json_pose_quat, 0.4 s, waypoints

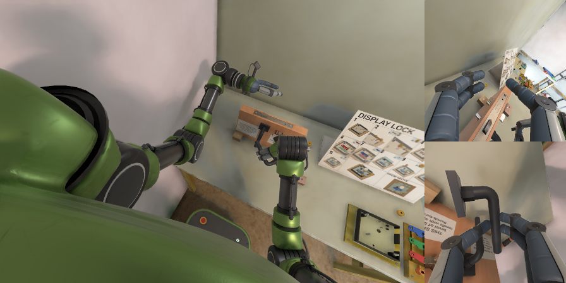R 473 -21 141, 3 40 -92, -83 52 19, 11, tips 0 -15 144, 12 14 146, -12 13 146. L 670 37 300, 37 -89 -26, -76 -45 47, 36, tips 0 27 146, 12 -26 147, -12 -26 146. Base. Camera 92 30 825, 43 22 -88, 46 -89 0
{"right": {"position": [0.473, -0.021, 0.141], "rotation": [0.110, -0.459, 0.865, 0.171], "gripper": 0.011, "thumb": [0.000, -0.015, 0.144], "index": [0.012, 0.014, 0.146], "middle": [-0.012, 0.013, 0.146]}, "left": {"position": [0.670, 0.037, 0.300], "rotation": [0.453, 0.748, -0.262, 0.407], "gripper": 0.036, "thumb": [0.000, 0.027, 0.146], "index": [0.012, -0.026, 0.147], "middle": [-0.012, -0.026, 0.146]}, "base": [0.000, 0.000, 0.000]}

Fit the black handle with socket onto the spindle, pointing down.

{"right": {"position": [0.539, -0.035, 0.230], "rotation": [0.212, -0.180, 0.889, 0.363], "gripper": 0.000, "thumb": [0.000, 0.012, 0.128], "index": [0.012, -0.010, 0.135], "middle": [-0.012, -0.011, 0.134]}, "left": {"position": [0.666, 0.045, 0.325], "rotation": [0.485, 0.713, -0.272, 0.427], "index": [0.012, -0.025, 0.146]}}
